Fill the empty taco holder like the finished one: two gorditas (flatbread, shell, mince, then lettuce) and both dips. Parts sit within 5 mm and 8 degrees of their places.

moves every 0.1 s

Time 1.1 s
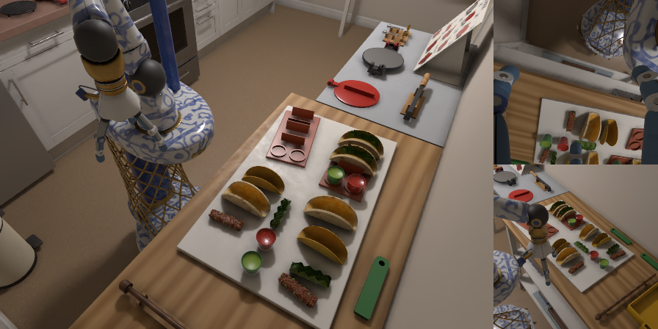C548 R432631389500600501572499569142t500418647i571541647m429541647e402553462

hold
B503498506
B512492520
B524485539
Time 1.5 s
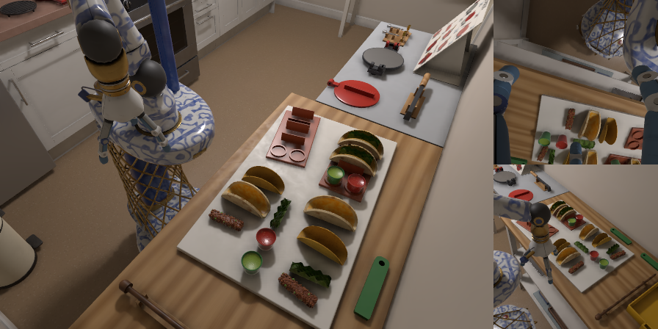C548 R436631386500600501570499572142t500418647i571541647m429541647e403553460

B533479553
B535477558
B533479555
B526484543
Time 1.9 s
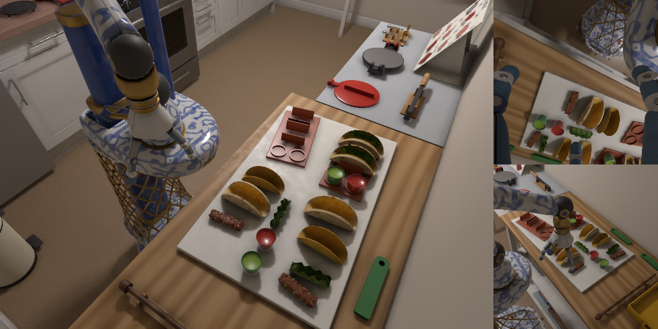C548 R453631374500600501557499582142t500418647i571541647m429541647e408553442

B514491524
hold
hold
hold
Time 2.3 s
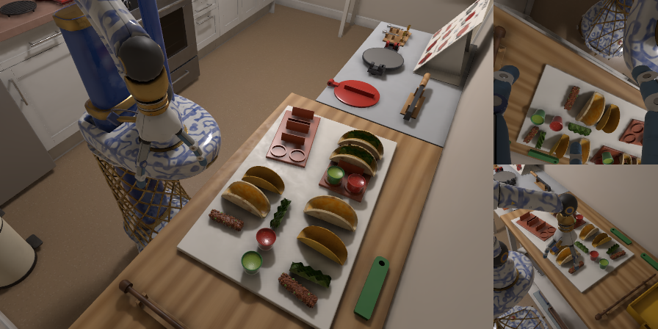C548 R456631373500600501555499583142t500418647i571541647m429541647e411553438

hold
hold
hold
hold
R503501500500502500500t500503500i497499500m503498500
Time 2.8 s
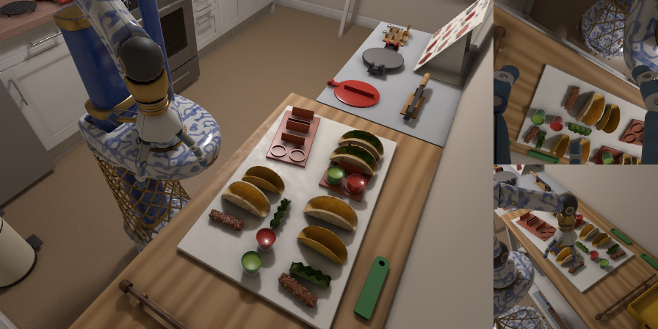C548 R456631373500600501555499583142t500418647i571541647m429541647e411553438

R508504501501506500500t500509500i492496500m507496500
R521513501502515499500t500512500i490494500m510494500
R533523502503524498500t500510500i491494500m509495500
R543533503504531499500t500507500i491494500m509495500
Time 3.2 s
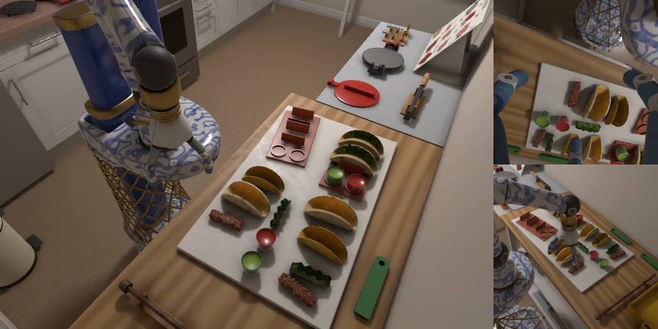C548 R464636373501600503571497571123t500430647i560535647m440535647e420551437

R548540503504535499500t500506500i491495500m509495500
R551544503505537499500t500505500i491495500m509495500
R550543503505537499500t500506500i491495500m509495500
R546540502505534499500t500507500i491495500m509495500
